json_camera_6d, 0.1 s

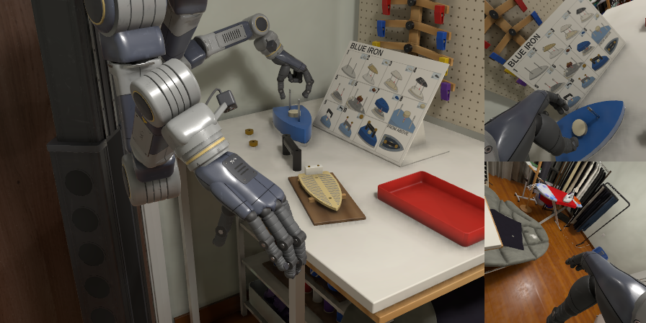R 20 116 727, 4 91 41, 87 16 -46, 96, tips 15 -12 123, 21 106 124, 4 106 125, -13 107 122, -28 104 102. L 158 -206 1671, 4 92 40, -99 10 -13, 54, tips 15 -12 125, 23 -81 126, 7 -81 125, -10 -40 66, -22 -39 59. Base. Camera 1441, -4 -91 -41
{"right": {"position": [0.020, 0.116, 0.727], "rotation": [0.483, -0.375, 0.792, 0.875, 0.161, -0.457], "gripper": 0.096, "thumb": [0.015, -0.012, 0.123], "index": [0.021, 0.106, 0.124], "middle": [0.004, 0.106, 0.125], "ring": [-0.013, 0.107, 0.122], "little": [-0.028, 0.104, 0.102]}, "left": {"position": [0.158, -0.206, 1.671], "rotation": [0.162, 0.390, -0.906, -0.986, 0.100, -0.133], "gripper": 0.054, "thumb": [0.015, -0.012, 0.125], "index": [0.023, -0.081, 0.126], "middle": [0.007, -0.081, 0.125], "ring": [-0.010, -0.040, 0.066], "little": [-0.022, -0.039, 0.059]}, "base": [0.000, 0.000, 0.000]}

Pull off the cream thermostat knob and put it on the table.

{"right": {"position": [0.020, 0.116, 0.727], "rotation": [0.483, -0.374, 0.792, 0.875, 0.161, -0.457], "gripper": 0.096, "thumb": [0.015, -0.012, 0.123], "index": [0.021, 0.106, 0.124], "middle": [0.004, 0.106, 0.125], "ring": [-0.013, 0.107, 0.122], "little": [-0.028, 0.104, 0.102]}, "left": {"position": [0.160, -0.173, 1.686], "rotation": [0.156, 0.392, -0.907, -0.987, 0.096, -0.128], "gripper": 0.054, "thumb": [0.015, -0.012, 0.125], "index": [0.023, -0.082, 0.126], "middle": [0.007, -0.081, 0.125], "ring": [-0.010, -0.040, 0.065], "little": [-0.021, -0.039, 0.059]}, "base": [0.000, 0.000, 0.000]}
